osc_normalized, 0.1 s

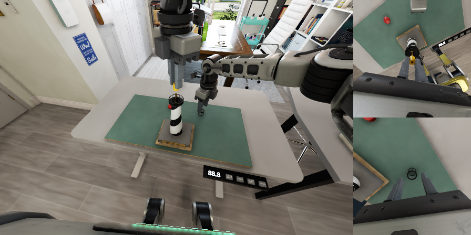R 548 -94 64, 1 0 -100, 82 -57 0, 47. L 414 28 282, 0 0 -100, -76 -65 0, 15. Base. Head 4 49. Camera 118 5 469, 65 4 -75, 7 -100 0

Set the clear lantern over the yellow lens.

[0.003, 0.000, -0.013, 0.000, 0.000, 0.000, 0.15, 0.000, -0.001, -0.006, 0.000, 0.000, 0.000, 0.79, 0.000, 0.000, 0.000, 0.000, 0.000]
